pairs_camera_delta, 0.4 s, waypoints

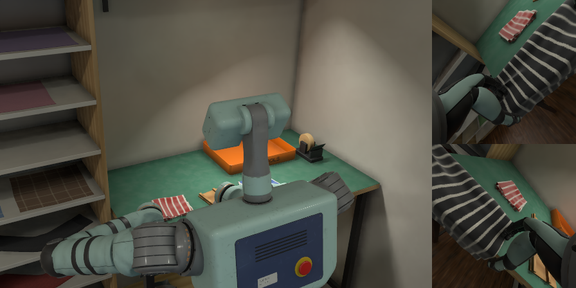R -13 298 1654, 2 93 36, -48 -31 82, 50, tips 13 7 104, 18 67 106, 4 71 105. L -219 345 1548, 3 93 36, 48 30 -83, 48, tips 13 -8 105, 18 -69 105, 4 -69 105. Base. Camera 1013, 2 -90 -44

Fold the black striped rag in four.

R: position x=-6 y=-3 z=+12 rotation rx=-0.2 ry=+0.1 rz=-0.1 grip=+7 thumb thumb_x=+0 thumb_y=-1 thumb_z=+1 index index_x=+0 index_y=+10 index_z=-1 middle middle_x=-1 middle_y=+3 middle_z=+1 | L: position x=-6 y=-2 z=+11 rotation rx=-0.2 ry=+0.0 rz=-0.1 grip=+5 thumb thumb_x=+0 thumb_y=+0 thumb_z=+0 index index_x=+0 index_y=-5 index_z=+0 middle middle_x=+0 middle_y=-5 middle_z=+1 | base forward=+0 left=+0 turn_left=+0.0
